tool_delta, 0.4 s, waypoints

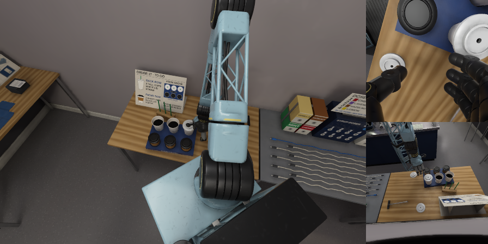R 117 994 547, -1 100 4, -17 -4 99, 68, tips 0 -47 176, 30 45 178, 0 45 178, -30 45 178. Base. Camera 1176, 0 84 54, 100 0 0

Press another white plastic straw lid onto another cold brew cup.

R440392567500500500501t500500500i500501500m500500500r500500500 B500500500
